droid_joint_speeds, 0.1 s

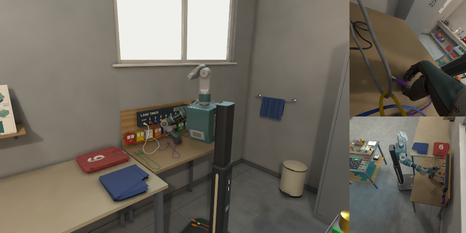R joints 84 38 -116 76 -81 97 16, 481 -278 814, 2 -8 -100, -93 -38 1, 20, tips 15 31 123, 23 66 125, 6 67 124, -10 40 65, -21 39 59. Torso joints 707. Base. Camera -601 1145 1556, 59 -76 -26, -79 -61 0

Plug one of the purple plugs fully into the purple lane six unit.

[0.03, 0.05, 0.00, 0.04, -0.01, 0.02, 0.00, 1.00, 0.002, 0.022, -0.008, 0.000, -0.012, -0.001, 0.000, -0.014, 0.004, 0.000, 0.000, -0.011, 0.000, 0.000, 0.000, 0.000, 0.000, 0.000, 0.00]
